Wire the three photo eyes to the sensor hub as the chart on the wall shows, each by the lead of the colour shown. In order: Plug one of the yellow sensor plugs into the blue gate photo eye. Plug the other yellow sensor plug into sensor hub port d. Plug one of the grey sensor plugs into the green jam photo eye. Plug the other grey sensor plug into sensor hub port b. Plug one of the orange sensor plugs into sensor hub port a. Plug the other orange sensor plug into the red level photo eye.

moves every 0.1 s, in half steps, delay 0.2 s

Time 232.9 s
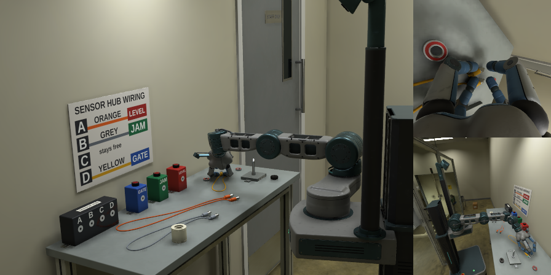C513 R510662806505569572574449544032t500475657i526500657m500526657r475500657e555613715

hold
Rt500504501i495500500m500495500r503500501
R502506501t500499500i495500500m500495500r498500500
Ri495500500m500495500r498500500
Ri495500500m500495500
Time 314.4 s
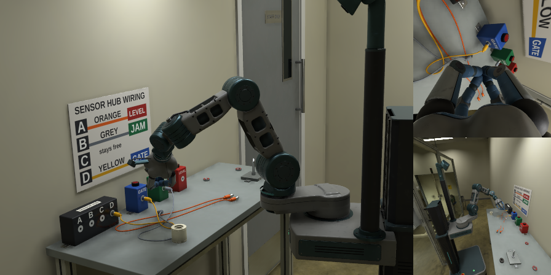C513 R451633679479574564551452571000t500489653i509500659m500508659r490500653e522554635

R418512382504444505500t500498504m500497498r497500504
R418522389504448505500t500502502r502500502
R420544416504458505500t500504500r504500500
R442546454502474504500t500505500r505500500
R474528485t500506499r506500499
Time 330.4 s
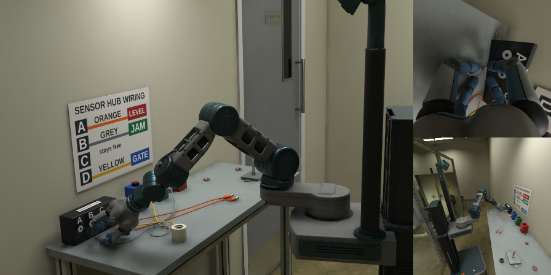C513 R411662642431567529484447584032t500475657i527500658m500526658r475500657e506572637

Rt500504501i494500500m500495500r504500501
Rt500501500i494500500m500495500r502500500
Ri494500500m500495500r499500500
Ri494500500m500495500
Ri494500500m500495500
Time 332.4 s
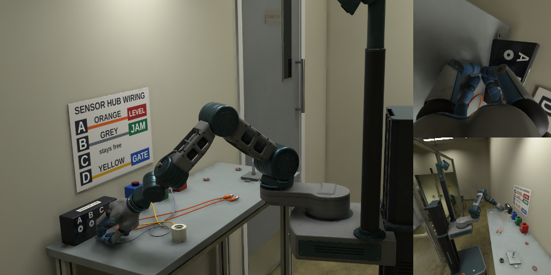C513 R411663642432567529484447584011t500481657i508500657m500511658r481500657e506573637

hold
R500494500
R500484500t500507497i488500493m500487493r510500495
R500474500t500505498i490500495m500489495r508500497
R500466500
R500454500
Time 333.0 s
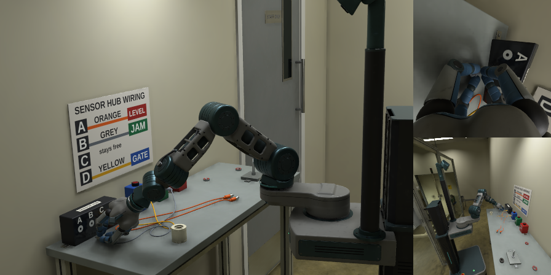C513 R411661642432567529484447584010t500481656i508500657m500511658r481500657e506572637

R500450500r508500496
R500466500
hold
hold
hold
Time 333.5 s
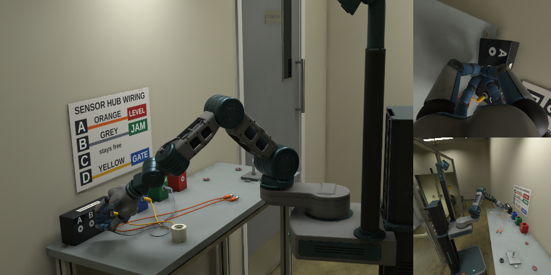C513 R411651642432567529484448584011t500481657i509500658m500511658r481500657e510567639

hold
R503500500500506500500
R504500501500512500500
R507502500502520501500
R509504502502526501500
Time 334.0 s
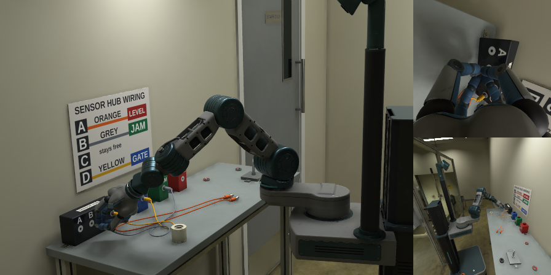C513 R411651642432567531486448584011t500481657i509500658m500511658r481500657e510567638

R507504498500520500500t500506497i489500494m500488493r509500496
R506502499500512500500t500505498m500489494r508500497
R503500502500506500500
Ri490500494
hold
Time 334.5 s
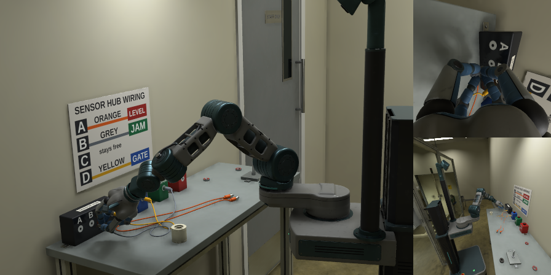C513 R413652642438567541499447585010t500481657i508500657m500511658r480500657e508570632

hold
R491498506t500507497i488500493m500487493r510500495
R480498510t500511494i481500488m500480488r517500491
R478500513t500513493i478500486m500477486r520500489
R482500511i478500486m500477485r520500489
R487500508
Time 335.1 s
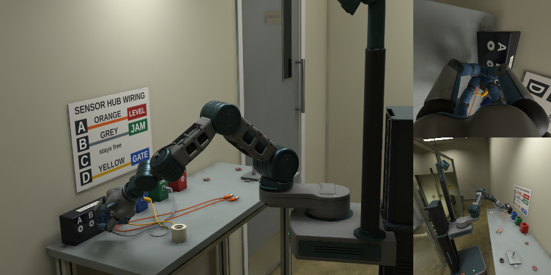C513 R411652643438567541500447585010t500482656i508500657m500510658r481500657e506571632

R490500507500500503500
R491500508
R491500508
R490500510
R489498512t500513493i476500484m500476483r522500487
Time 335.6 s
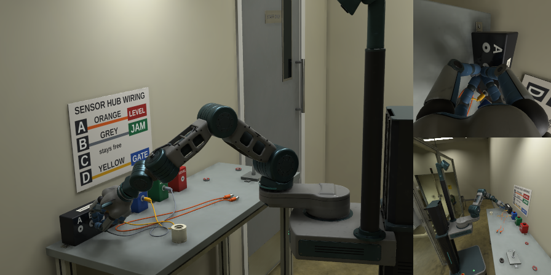C513 R407652645438566541500447585009t500483656i507500657m500510658r481500656e504573633

R489498512t500516491i472500480m500471479r526500484
Rt500519490i468500476m500467476r530500481
Rt500521488i465500472m500464472r533500477
Rt500524485i462500467m500461467r537500473
Rt500526483i459500463m500458462r540500469
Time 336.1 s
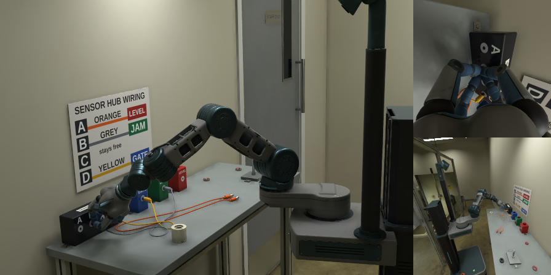C513 R406652646438567541500447585007t500484655i507500657m500510657r482500656e504573634

R495502506r536500471
R498502503i460500463
R499502502t500523485i464500468m500461467r534500475
Rt500512494i482500485m500479484r520500489
Rt500499500i506500498m500502497r501500500
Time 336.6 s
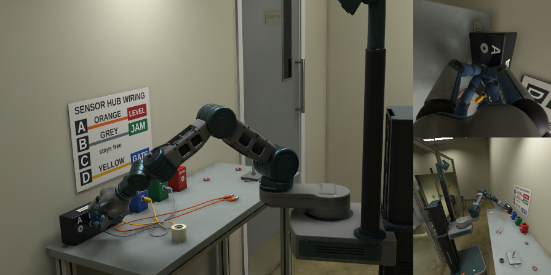C513 R406652646438567541500447585006t500485655i506500656m500510657r485500654e504573634

Rt500494502i515500501m500511500r493500503
Rt500493503r492500503
R499502502t500494503r491500504
R500502500502500501500t500492502i508500501m500507501r490500502
R503502500505498506500t500493501r495500501
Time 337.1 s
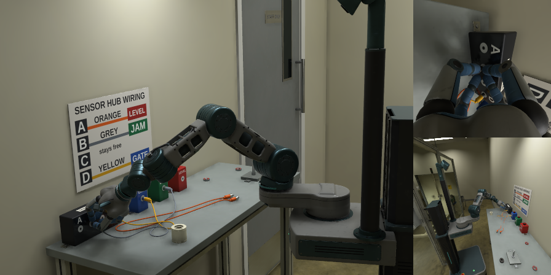C513 R406652647437566541500447585018t500480656i517500656m500517657r482500656e503573634

R503504500507496510500t500496500r499500499
R503504500507496510500t500501499
R503502500506498509500t500503499
hold
hold
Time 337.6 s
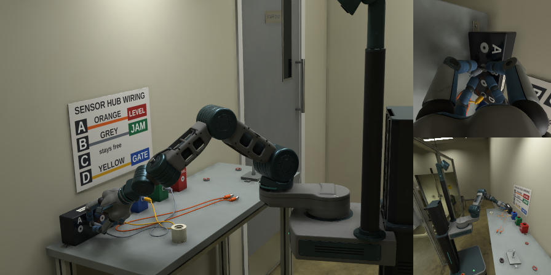C513 R406653646433560543502443582032t500473658i524500657m500524657r475500658e504574632

hold
Rt500503499i496500499m500496499r504500499
R500502500t500510496i485500494m500485494r515500494
Rt500504499i494500498m500493498r506500498
Rt500510496i486500493m500485493r514500493
Rt500514494i484500491m500484491r520500489
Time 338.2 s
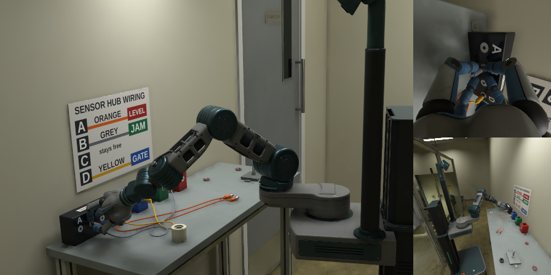C513 R406653646432559543503443582023t500478656i521500656m500520656r479500656e504574632

Rt500512494i487500493m500487493r518500491
Rt500519490i481500488m500481488r528500483
Rt500526484i472500479m500472478r537500473
Rr538500472
R499502502
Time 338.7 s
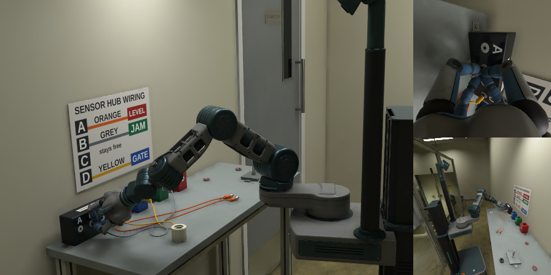C513 R406653646432559543503443582009t500481656i510500651m500509652r482500655e504574632

Rt500527483i472500477m500472477r538500471
R495500504
R491498508
R488496513
R483496520
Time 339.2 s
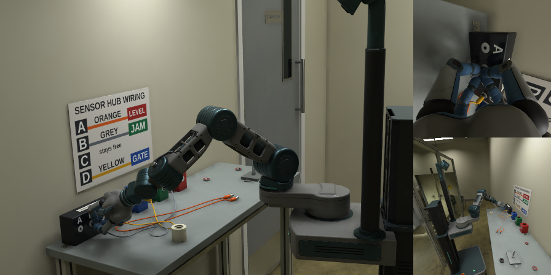C513 R406653646432559543502443582007t500482655i509500651m500508651r483500655e504574632

R479498524
R478500526
R483498527
hold
R486500522
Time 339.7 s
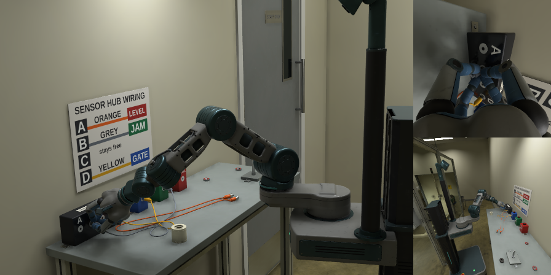C513 R405653647432560542501443582007t500482655i509500651m500508651r483500655e503575633

R488500519
hold
hold
R492500514
R497500508
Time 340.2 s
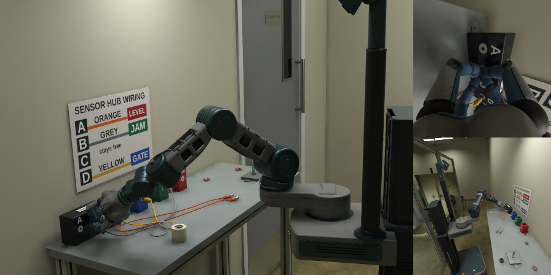C513 R405653647432560542501443582007t500481655i509500651m500508651r483500655e503574633

R500500500
R502500497
R504500498
R502500497t500525484i474500479m500474479r536500473
R502500497t500520489i480500486m500480486r529500481
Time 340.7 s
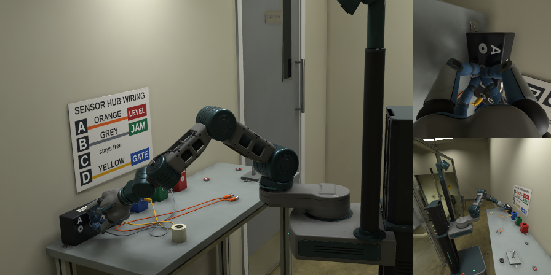C513 R405653647432559543503443582007t500481655i509500651m500508651r483500655e503574632

Rt500517490i484500489m500484489r525500484
R502500497500498500500t500520489i480500486m500480486r530500481
Rt500523486i476500482m500476481r533500476
Rt500526484i472500478m500473478r537500472
Rt500523486i476500482m500476481r534500476
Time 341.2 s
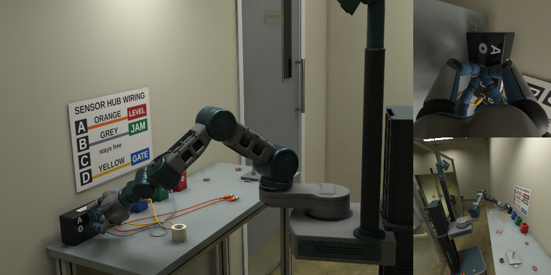C513 R405653647432559543503443582008t500481655i509500651m500508651r483500655e503575632

Rt500512494i491500494m500491494r518500489
Rt500498500i510500504m500511504r498500500
R502500497500500500500t500493502i517500506m500518506r491500502
Rt500492502r490500503
Rt500493502r491500503
Rt500497500r495500501
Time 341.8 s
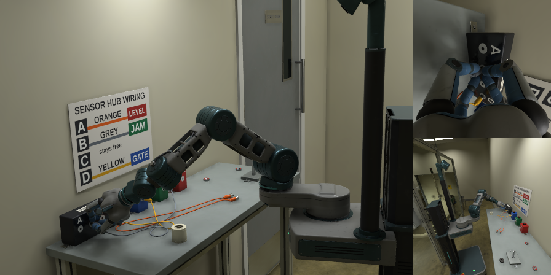C513 R405653647431558543503443582023t500477657i519500655m500519655r478500656e503575632

Rt500501500i503500501m500503501r499500500
R500496500m500503501r501500499
R503492500i503500501m500504501
R507484498
R513476492500500497500i502500501r501500500
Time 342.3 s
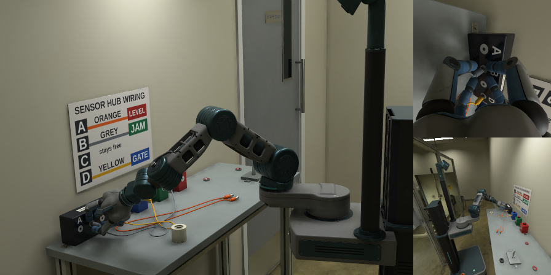C513 R406653646431559543503443582032t500473658i525500657m500524657r472500658e504574632

R521468486498500496500i500500501m500500501
R529460481496500495500i499500500m500499500
R533458482495500494500
R532460481496500492500
R528468483496500492500
